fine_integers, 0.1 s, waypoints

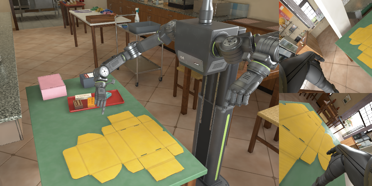R 542 -215 111, 20 -2 -98, 23 97 3, 61, tips 13 -11 103, 13 89 104, 5 37 62, -8 34 56, -18 33 50. L 328 464 413, 0 0 -100, -100 0 0, 61, tips 13 11 103, 13 -89 104, 5 -37 62, -8 -33 55, -18 -33 50. Base. Camera 901 884 796, -43 -78 -46, -88 48 0
54237,-21502,11124,3449,29175,52,6086,1272,-1061,10322,1305,8887,10390,521,3684,6232,-844,3364,5554,-1789,3295,4997,32788,46393,41323,22199,-22203,-8,6086,1272,1062,10321,1307,-8888,10390,524,-3679,6230,-847,-3333,5542,-1768,-3266,5008,0,0,0

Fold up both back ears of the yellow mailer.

53050,-19354,12054,4052,30580,1809,6073,1252,-1034,10330,1308,8901,10411,529,3657,6255,-875,3366,5602,-1722,3298,5051,32830,46434,41292,22198,-22208,-9,6106,1262,1034,10330,1341,-8905,10423,540,-3626,6283,-852,-3339,5532,-1733,-3237,5062,33,39,7
